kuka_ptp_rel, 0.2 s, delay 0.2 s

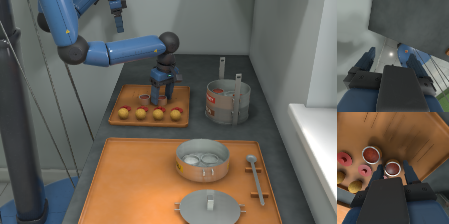R joints -13 5 90 9 -98 -110, 435 -98 848, -10 14 -99, 83 56 0, 56. L joints 32 -15 139 0 -113 -32, 303 356 1002, 15 9 -99, 1 -100 -9, 94. Torso joints 775. Base. Camera 275 -1475 1494, 12 88 -45, 99 -13 0

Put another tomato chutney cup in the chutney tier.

R: GRIP(38.3)
